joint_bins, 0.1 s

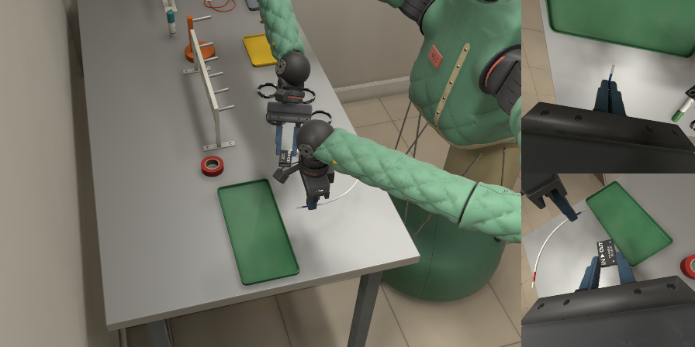R joints 120 29 -116 119 77 -29 -137, 698 109 918, 35 62 -70, 87 -50 0, 29. L joints 109 55 -102 113 101 -89 45, 706 271 895, 0 0 -100, -21 -98 0, 3. Torso joints 462. Camera 1184 1106 2021, -26 -63 -73, -92 39 -1

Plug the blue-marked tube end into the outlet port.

128 128 128 128 128 128 128 1 128 126 129 126 128 127 104 0 128
